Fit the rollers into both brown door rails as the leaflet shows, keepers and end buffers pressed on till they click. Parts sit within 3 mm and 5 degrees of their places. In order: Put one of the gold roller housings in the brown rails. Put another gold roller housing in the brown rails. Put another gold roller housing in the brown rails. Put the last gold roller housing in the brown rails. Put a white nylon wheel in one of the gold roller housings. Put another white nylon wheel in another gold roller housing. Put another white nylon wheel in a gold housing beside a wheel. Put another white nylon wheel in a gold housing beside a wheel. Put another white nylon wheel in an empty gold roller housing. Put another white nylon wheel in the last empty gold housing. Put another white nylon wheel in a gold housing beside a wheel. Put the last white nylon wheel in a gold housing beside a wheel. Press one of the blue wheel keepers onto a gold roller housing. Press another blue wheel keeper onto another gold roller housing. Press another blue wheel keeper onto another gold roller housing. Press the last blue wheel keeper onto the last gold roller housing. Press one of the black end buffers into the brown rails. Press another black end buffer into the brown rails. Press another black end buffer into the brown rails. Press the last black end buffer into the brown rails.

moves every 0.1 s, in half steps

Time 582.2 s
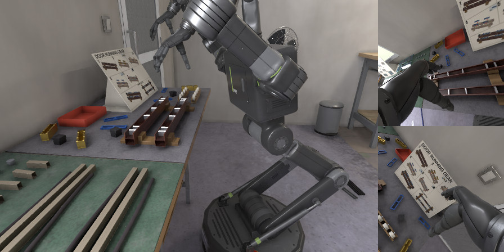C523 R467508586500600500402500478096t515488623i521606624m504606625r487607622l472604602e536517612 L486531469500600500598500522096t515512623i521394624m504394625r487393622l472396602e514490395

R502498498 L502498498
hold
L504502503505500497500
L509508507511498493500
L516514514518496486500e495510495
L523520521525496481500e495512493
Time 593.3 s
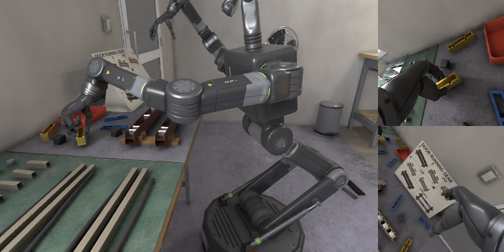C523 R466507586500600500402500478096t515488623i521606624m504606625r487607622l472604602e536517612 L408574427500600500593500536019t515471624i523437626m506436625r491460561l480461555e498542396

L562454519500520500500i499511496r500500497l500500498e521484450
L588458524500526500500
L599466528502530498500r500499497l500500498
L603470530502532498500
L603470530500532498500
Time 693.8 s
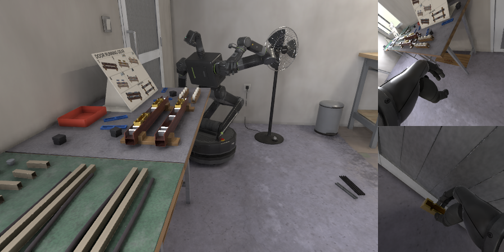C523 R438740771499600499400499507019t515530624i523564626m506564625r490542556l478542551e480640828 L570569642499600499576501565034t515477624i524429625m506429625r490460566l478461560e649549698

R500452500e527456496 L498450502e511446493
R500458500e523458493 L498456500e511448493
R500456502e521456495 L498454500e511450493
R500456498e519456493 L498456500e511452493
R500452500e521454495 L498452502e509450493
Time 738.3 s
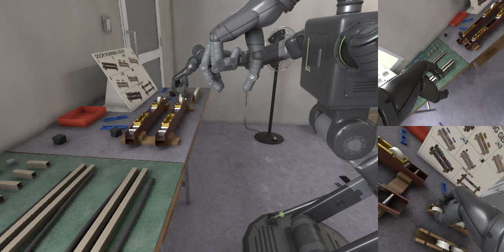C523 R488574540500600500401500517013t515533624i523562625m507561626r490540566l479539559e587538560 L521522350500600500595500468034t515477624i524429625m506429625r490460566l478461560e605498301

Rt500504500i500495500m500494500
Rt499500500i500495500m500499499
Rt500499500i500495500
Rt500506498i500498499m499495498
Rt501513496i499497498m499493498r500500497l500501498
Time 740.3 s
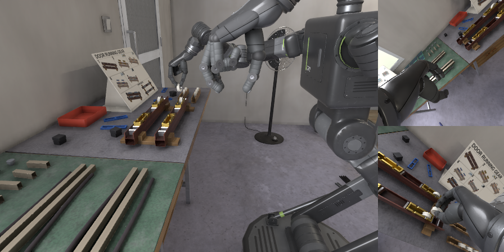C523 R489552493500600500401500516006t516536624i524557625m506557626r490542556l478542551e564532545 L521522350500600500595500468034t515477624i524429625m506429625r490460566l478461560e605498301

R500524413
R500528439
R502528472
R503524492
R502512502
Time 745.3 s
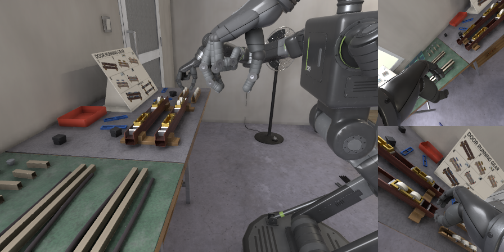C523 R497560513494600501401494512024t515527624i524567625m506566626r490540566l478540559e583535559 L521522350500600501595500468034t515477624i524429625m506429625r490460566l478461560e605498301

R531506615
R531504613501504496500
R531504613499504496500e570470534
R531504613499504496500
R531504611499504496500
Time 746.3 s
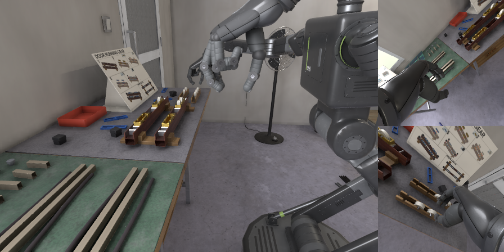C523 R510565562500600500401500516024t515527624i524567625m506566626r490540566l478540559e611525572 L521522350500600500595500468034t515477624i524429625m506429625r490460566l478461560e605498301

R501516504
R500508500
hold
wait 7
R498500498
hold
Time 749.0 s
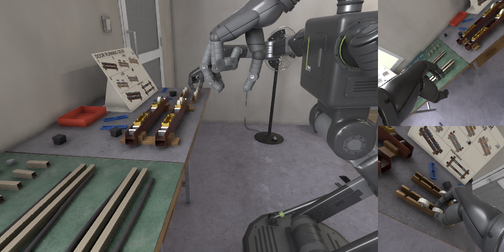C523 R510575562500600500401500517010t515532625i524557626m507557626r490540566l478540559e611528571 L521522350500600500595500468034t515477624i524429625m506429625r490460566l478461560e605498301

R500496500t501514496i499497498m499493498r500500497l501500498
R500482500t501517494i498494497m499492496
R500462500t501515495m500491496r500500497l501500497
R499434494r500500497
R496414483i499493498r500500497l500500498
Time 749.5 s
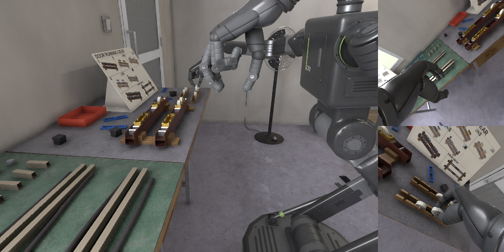C523 R510568561500600500401500517007t515535624i523557625m507556626r490540562l479540556e611526571 L521522350500600500595500468034t515477624i524429625m506429625r490460566l478461560e605498301

R488412458r500500497l500500498
R481422433e453492492
R474440410500500498500r500501497l500501498
R471456401
R470472395r500501497l500501498
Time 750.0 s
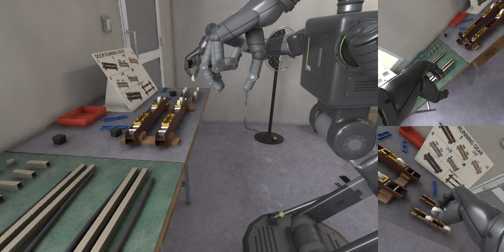C523 R505551542500600500401500517007t516535624i524557625m507556626r490541558l479541553e599526569 L521522350500600500595500468034t515477624i524429625m506429625r490460566l478461560e605498301

R468478395
R460484396
R451490400r499501499l500501499
R440500405e412504448
R434504410
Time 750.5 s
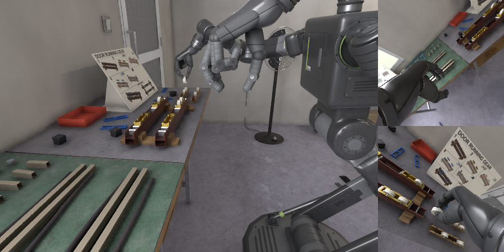C523 R495548520501600500401501517007t516535624i524557625m507556626r490542556l478542552e579528558 L521522350500600500595500468034t515477624i524429625m506429625r490460566l478461560e605498301

R427510413r500502499l500500499
R427512417
R424514421
R424514423
R423514425
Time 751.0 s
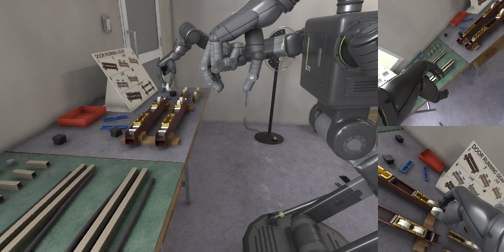C523 R476551499501600500401501517007t516535624i524557625m507556626r490543556l478542551e560529540 L520522350500600500595500468034t515477624i524429625m506429625r490460566l478461560e605498301

R427516429
R445520446
R463526463
R484526486
R494522497e500506498
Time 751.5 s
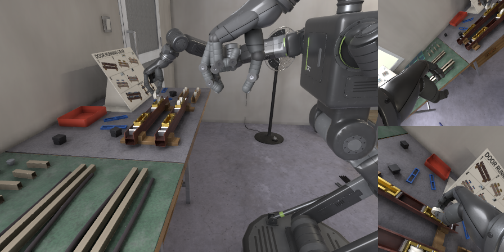C523 R464557486501600500401501517007t516535624i524557625m507556626r490543556l478542551e551529526 L520522350500600500595500468034t515477624i524429625m506429625r490460566l478461560e605498301

R502512502
hold
hold
hold
hold
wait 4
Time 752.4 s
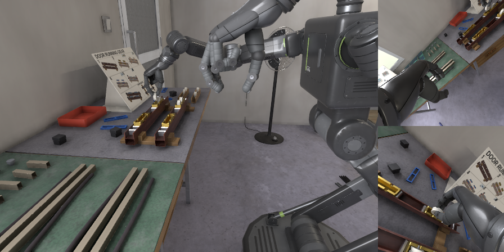C523 R464558486500600500401500517007t516535624i524557625m507556626r490543556l478542551e551529527 L520522350500600500595500468034t515477624i524429625m506429625r490460566l478461560e605498301

R503498505
hold
hold
hold
R504500501501494510500
R506502499502488516500
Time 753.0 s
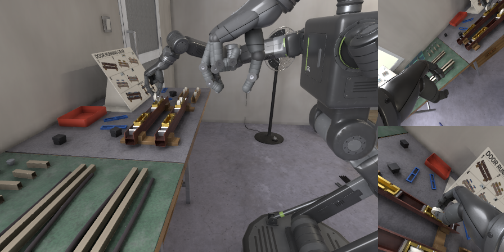C523 R464558487500600500401500517007t516535624i524557625m507556626r490543556l478542551e552530528 L520522350500600500595500468034t515477624i524429625m506429625r490460566l478461560e605498301

R506506501502488514500
R504506503
R502512502
R502516500
R502518500
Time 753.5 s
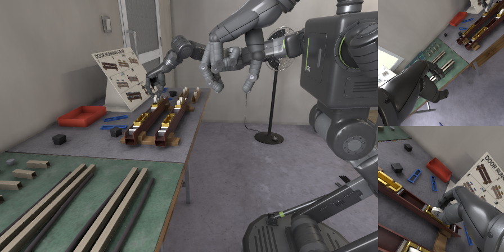C523 R464561486492600501401492510007t516535624i524557625m507556626r490543556l478542551e554533530 L520522350500600501595500468034t515477624i524429625m506429625r490460566l478461560e605498301

R502518502
R502516502
R502514502
R502508502
R502506502
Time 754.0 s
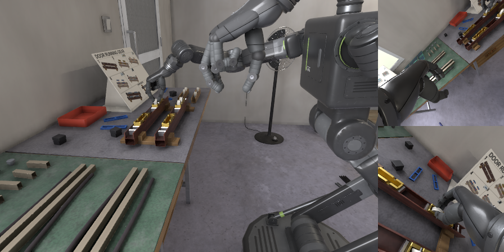C523 R464565486492600501401492510007t516535624i524557625m507556626r490543556l478542551e555535530 L520522350500600500595500468034t515477624i524429625m506429625r490460566l478461560e605498301

hold
hold
hold
Rt500510497i499495498m499493497
Rt500503499i500498499m500498499
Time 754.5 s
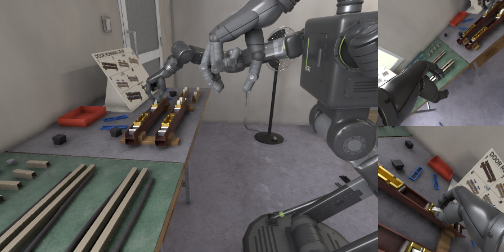C523 R464566486492600501401492510007t516535624i524557625m507556626r490543556l478542551e555535530 L520522350500600500595500468034t515477624i524429625m506429625r490460566l478461560e605498301

Rt500499500i500501500m500501500
Rt500499500i500501500
Rt500498500i500502500m500502500
Rt500498500i500503500m500502500
Rt500495500i500506500m500507499r500499501l500499501
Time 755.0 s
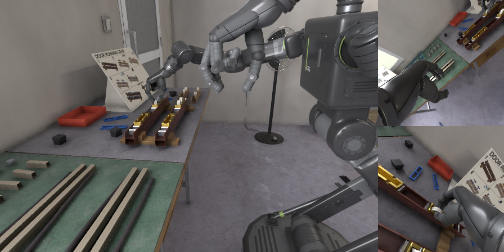C523 R464566487492600501401492510012t516532624i524559625m507559626r490543556l478542551e555535530 L520522350500600500595500468034t515477624i524429625m506429625r490460566l478461560e605498301

Rr500499502
Rt499498500r500498506l501498505
Rm499502500r500499504l501499504
R502496500r500498506l501498504
R502480502r500499505l501499505
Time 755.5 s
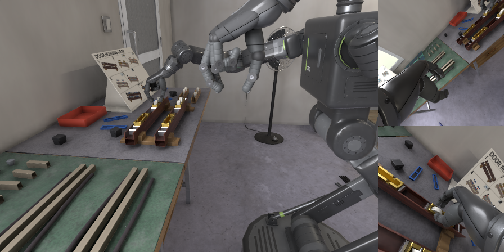C523 R464566486492600501401492510021t515529624i524565625m506565625r490541561l478539555e555535530 L520522350500600501595500468034t515477624i524429625m506429625r490460566l478461560e605498301

R505464509t500499500i500502500m500501500r500499505
R515462538500502500500r500500502
R528474575r500500501
R537488602498502498500t500499500e547494569
R541498611499502496500e555494572
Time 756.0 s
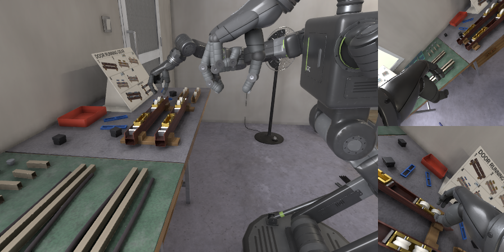C523 R468560498493600501401493511023t515528624i524566625m506566625r490540566l479539559e560533539 L520522350500600501595500468034t515477624i524429625m506429625r490460566l478461560e605498301

R541502611e557496568
R543504611499502496500e560498563
R542504609499502496500e561496557
R541504611499504496500
R543504613
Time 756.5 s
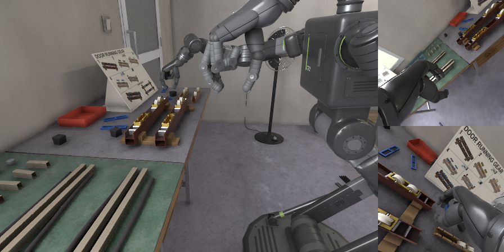C523 R478561525496600500401496514024t515527624i524566625m506566625r490540566l479539560e574532554 L520522350500600501595500468034t515477624i524429625m506429625r490460566l478461560e605498301

R543504613501502496500
R541504613501502496500
R541504611
R541504611498504498500
R540506604
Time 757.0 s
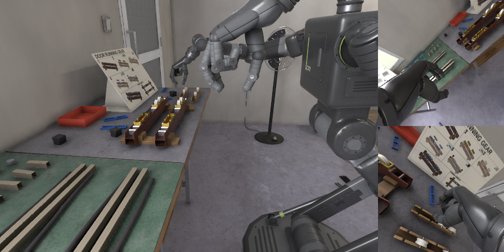C523 R488562552498600500401498515024t515527624i524566625m506566625r490540566l479539560e589530564 L521522350500600501595500468034t515477624i524429625m506429625r490460566l478461560e605498301

R531512583498502498500
R520518557
R510522530500500498500
R504522513e506498503
hold
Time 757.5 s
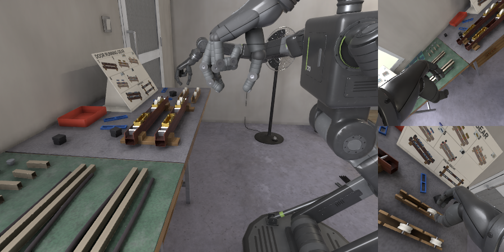C523 R493567565500600500401500516024t515527624i524566625m506566625r490540566l479539560e594530566 L521522350500600500595500468034t515477624i524429625m506429625r490460566l478461560e605498301

R500504500
hold
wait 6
R498498498
hold
hold
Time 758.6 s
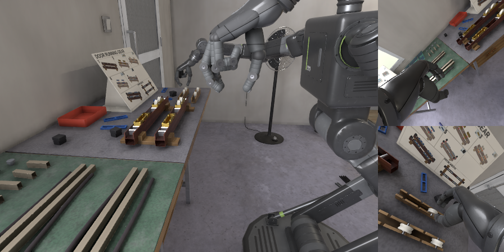C523 R493567565500600500401500516024t515527624i524566625m506566625r490540566l479539560e594529566 L521522350500600500595500468034t515477624i524429625m506429625r490460566l478461560e605498301

hold
R500510498500502500500
R500520498
R501530496
R500528500t500503500i500497500m500497500
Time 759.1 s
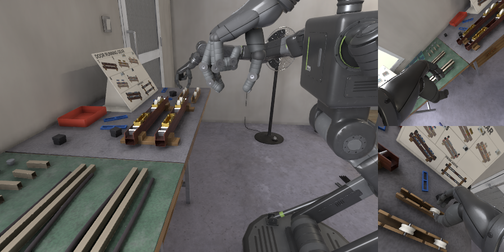C523 R493571564500600500401500517024t515527624i524566625m506566625r490540566l479539560e594531566 L521522350500600500595500468034t515477624i524429625m506429625r490460566l478461560e605498301

R500524500t500506500i500495500m500495500
R500516500m500495500
R500510500t500505500i500495500m500495500
Rt500505500i500495500m500495500
Ri500495500m500495500
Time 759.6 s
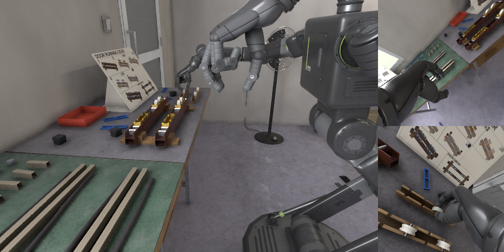C523 R493575565500600500401500517010t515534625i524559626m506559626r490540566l479539560e594532566 L521522350500600500595500468034t515477624i524429625m506429625r490460566l478461560e605498301

Rt500501500i500495500m500499500
Rt500504498i499498499m500498498
Rt501510496i499497498m500496497r500500498l500501498
Rt502516495i498495498m500493497r500500497l501500497
R500496500t502515495
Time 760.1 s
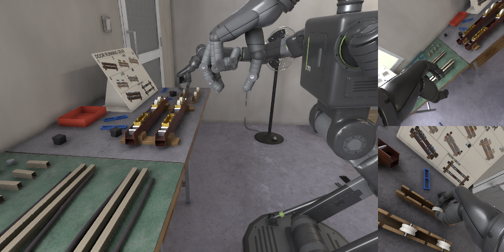C523 R493575565500600500401500517007t515536624i524558625m507558625r490540564l479539557e594532566 L521522350500600500595500468034t515477624i524429625m506429625r490460566l478461560e605498301

R500480500i499493498r500500497l501500497
R500458498t501513496r500500497
R501426492l500500498
R498406482m499492497r500500497l500500498
R496402457
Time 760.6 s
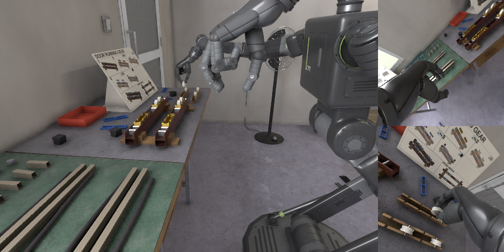C523 R492563563500600500401500517007t515536624i524558626m507558626r490540560l479539554e593529566 L521522350500600500595500468034t515477624i524429625m506429625r490460566l478461560e605498301

R493412430r500501497l500501498
R491432406
R490454394e460488484
R490472384r500501498l500501499e453494477
R490484382e449498473
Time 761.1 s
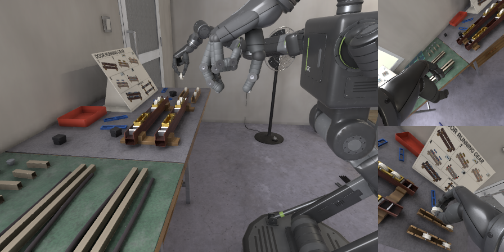C523 R490547538500600500401500517007t515536624i524558626m507558626r490541557l479540552e584525563 L521522350500600500595500468034t515477624i524429625m506429625r490460566l478461560e605498301

R488492381e446502466
R490500382r499501499l500501499
R490504382
R490508380
R490510382
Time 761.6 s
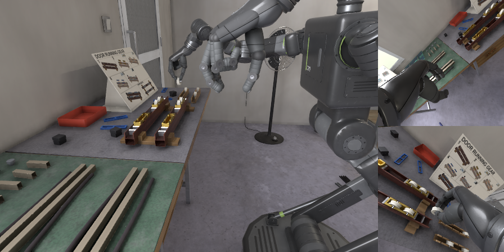C523 R488548508500600500401500517007t515536624i524558626m507558626r490542556l478542551e571527553 L521522350500600500595500468034t515477624i524429625m506429625r490460566l478461560e605498301

R490508384
R490510382e440502435
R490510382e441502429
R490510384e444500426
R490510382e446500420
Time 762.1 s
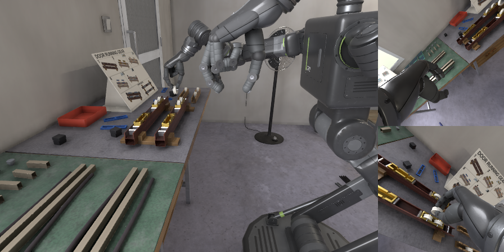C523 R485551479500600500401500517007t515536624i524558626m507558626r490542556l478542551e557528537 L521522350500600500595500468034t515477624i524429625m506429625r490460566l478461560e605498301

R490508384
R492510382
R491508386
R491510388
R492514410
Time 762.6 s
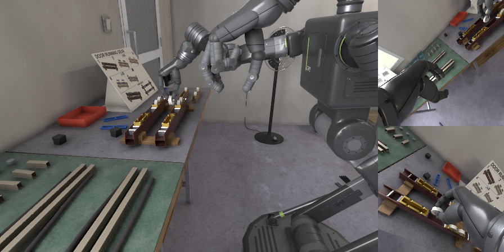C523 R483554451500600500401500517007t515536624i524558626m507558626r490542556l478542551e546528515 L520522350500600500595500468034t515477624i524429625m506429625r490460566l478461560e605498301

R497522437
R498524469
R501520490
R502512502
hold
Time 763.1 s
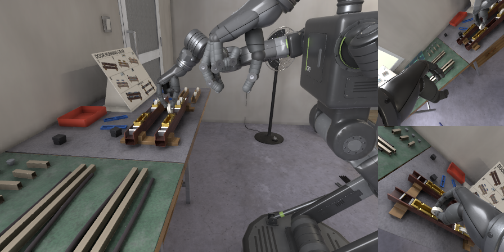C523 R482558445500600500401500517007t515536624i524558626m507558626r490542556l478542551e545530508 L521522350500600500595500468034t515477624i524429625m506429625r490460566l478461560e605498301

hold
hold
hold
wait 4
R501498504
hold
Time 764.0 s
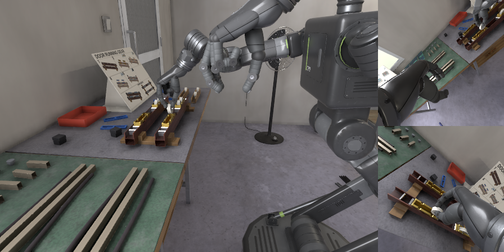C523 R482558445500600500401500517007t515536624i524558626m507558626r490542556l478542551e545531508 L521522350500600501595500468034t515477624i524429625m506429625r490460566l478461560e605498301

hold
hold
R506500501503494508500e503498510
R508504499504490517500
R506504499502490514500
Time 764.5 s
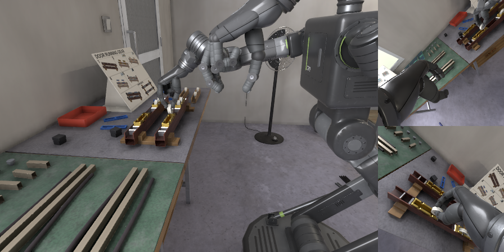C523 R483559445497600501401497515007t515536624i524558626m507558626r490542556l478542551e546531510 L520522350500600501595500468034t515477624i524429625m506429625r490460566l478461560e605498301

R504508501
R500510502
R502516502
R502518500
R502518502
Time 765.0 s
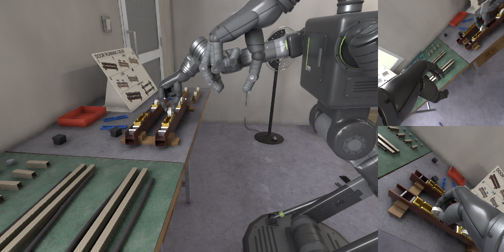C523 R483562445492600501401492512007t515536624i524558626m507558626r490542556l478542551e547533511 L520522350500600501595500468034t515477624i524429625m506429625r490460566l478461560e605498301

R502514502
R500512502
R502508502
R502506500
R502502502
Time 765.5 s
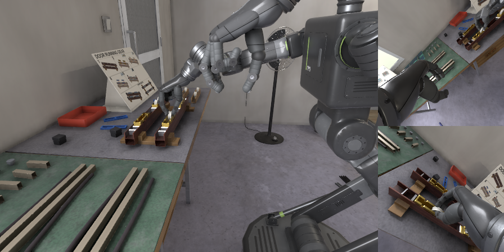C523 R483566445492600501401492512007t515536624i524558626m507558626r490542556l478542551e547535511 L521522350500600501595500468034t515477624i524429625m506429625r490460566l478461560e605498301

hold
hold
Rt501509497i499495498m499494497
Rt500503499i500498499m500498499
Rt500499500i500501500m500501500
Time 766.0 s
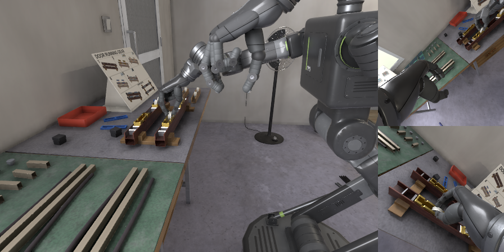C523 R483566445492600501401492512008t515535624i524558625m506558626r490542556l478542551e547535511 L521522350500600501595500468034t515477624i524429625m506429625r490460566l478461560e605498301

Rt500499500i500502500m500502500
Rt500499500i500502500m500502500
Rt500498500i500503500m500502500
Rt500495500i500505500m500506500r500499502l500499501
Rm500505500r501497503
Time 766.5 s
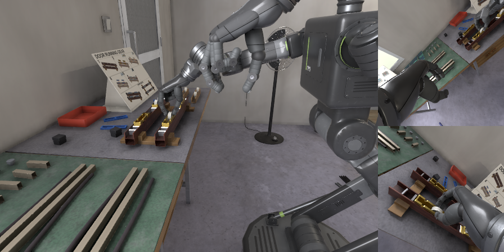C523 R483566445492600501401492512013t515533624i524561625m507561626r490542556l478542551e547535511 L521522350500600501595500468034t515477624i524429625m506429625r490460566l478461560e605498301

Rr500499506l501498505
Rr500499504l501499504
R502496502i499500500r500500503
R502480502r500501504l501499503
R505464509t500498500i500501500m500501499
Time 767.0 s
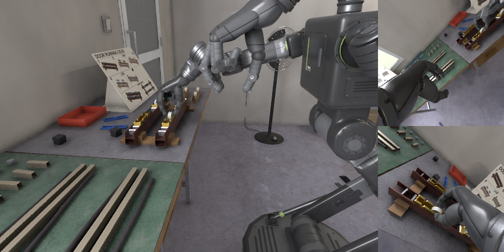C523 R483565445492600501401492512021t515529624i524565625m507565626r490540562l478540555e547534511 L521522350500600501595500468034t515477624i524429625m506429625r490460566l478461560e605498301

R521462539r500500503l501499503
R536472574500502500500m500501500l500500502e519490569
R549488600500502498500i500501500r500499501
R554496608499502496500
R556502611
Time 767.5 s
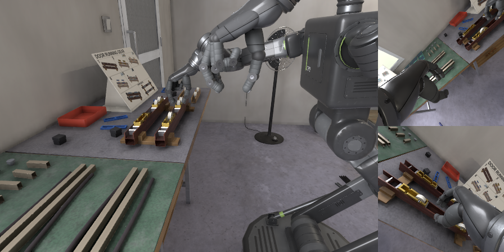C523 R490559459492600501401492512024t515527624i524566625m507567625r490540566l479539559e553534528 L521522350500600501595500468034t515477624i524429625m506429625r490460566l478461560e605498301

R556502609
R556504609501502496500e570498592
R554504610e576492591
R545502613501502496500e581488586
R537504614e586490578
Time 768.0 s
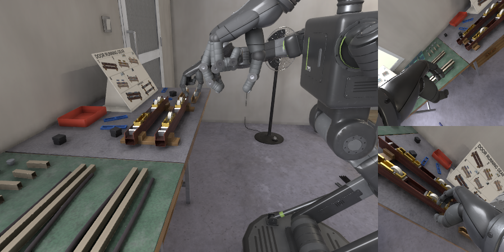C523 R504560488495600501401495514024t515527624i524566625m507566626r490540566l479539559e570534551 L521522350500600501595500468034t515477624i524429625m506429625r490460566l478461560e605498301

R526502621499502496500e589484571
R518504622e589480561
R511504623499502496500
R507504622
R503502624500502498500
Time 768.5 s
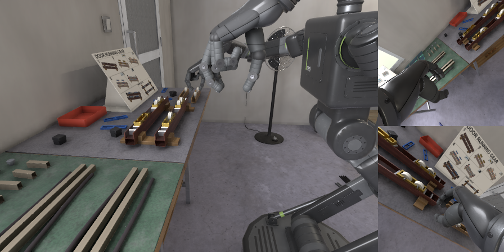C523 R508561517498600500401498515024t515527624i524566625m507566626r490540566l479539559e592529565 L521522350500600501595500468034t515477624i524429625m506429625r490460566l478461560e605498301

R501502623500502498500
R502502621500502498500
R500506615500502498500
R501512595
R501518569
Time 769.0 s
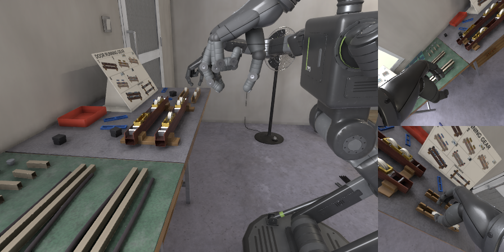C523 R508563543499600500401499516024t515527624i524566625m507566626r490540566l479539559e605525571 L521522350500600500595500468034t515477624i524429625m506429625r490460566l478461560e605498301

R501522536500500498500
R498520514
R498514502
hold
hold
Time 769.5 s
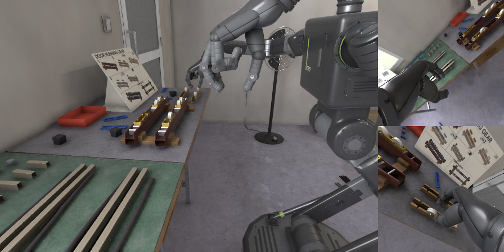C523 R508567550500600500401500516024t515527624i524566625m507566626r490540566l479539559e607526571 L521522350500600500595500468034t515477624i524429625m506429625r490460566l478461560e605498301

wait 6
R498500498
hold
hold
hold
R500510498
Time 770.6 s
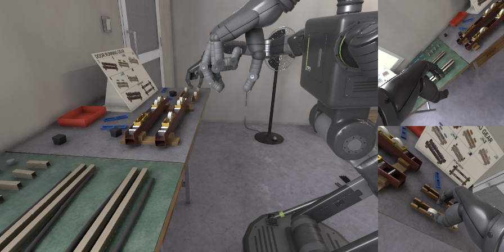C523 R508567550500600500401500516024t515527624i524566625m507566626r490540566l479539559e606526571 L521522350500600500595500468034t515477624i524429625m506429625r490460566l478461560e605498301

R499522496
R499532496
R498530498498502502500t500503500i500497500m500497500
R500524500t500505500i500495500m500494500
R500518502i500495500
